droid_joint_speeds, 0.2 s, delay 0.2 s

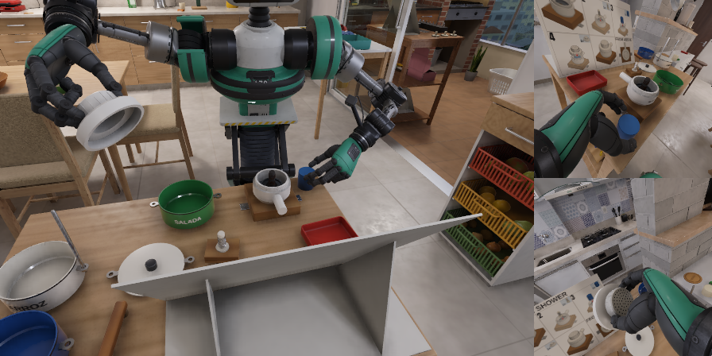R joints 144 64 -118 96 86 -47 92, 638 -277 345, 46 62 -64, 80 -60 -1, 50, tips 14 14 124, 24 79 126, 6 80 126, -10 43 56, -22 42 51. L joints 8 57 -10 126 90 -51 25, 407 111 53, -25 -72 -64, -95 32 1, 57, tips 15 -10 124, 24 -82 125, 7 -83 125, -10 -40 64, -22 -40 58. Torso joints 227. Base. Camera 1049 -89 508, -80 10 -59, 11 99 2

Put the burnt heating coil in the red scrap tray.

[0.00, 0.00, 0.00, 0.00, 0.00, 0.00, 0.00, 0.63, 0.000, 0.000, 0.000, 0.000, 0.000, 0.000, 0.000, 0.000, 0.000, 0.000, 0.000, 0.000, 0.000, 0.000, 0.000, 0.34, 0.21, 0.14, 0.31, -0.23, -0.04, 0.96, 0.46, 0.000, -0.009, 0.000, 0.000, 0.006, 0.000, 0.000, 0.006, 0.000, 0.000, 0.000, 0.000, 0.000, 0.000, 0.000, 0.000, 0.000, 0.000, 0.00]
